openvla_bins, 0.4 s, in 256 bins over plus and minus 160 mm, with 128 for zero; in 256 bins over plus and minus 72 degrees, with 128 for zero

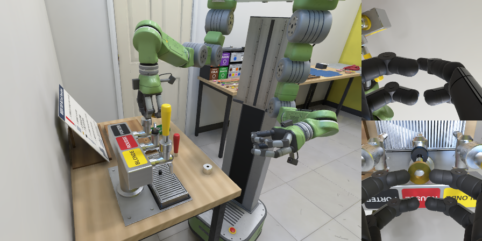R -106 -14 701, -4 89 45, 47 42 -78, 20, tips 18 -20 132, 18 16 131, -18 11 130, -18 -11 130. L 204 82 554, -91 28 -29, 33 10 -94, 0, tips 0 0 146, 18 -11 108, -18 -11 108, -18 11 108. Base. Camera 605, 4 -89 -45

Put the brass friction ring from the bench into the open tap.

128 138 134 128 128 128 9 128 128 128 128 128 128 128 127 128 128 128 128 128 128 128 128 128 128 0 128 128 128 128 128 128 128 128 128 128 128 128 128 128 128
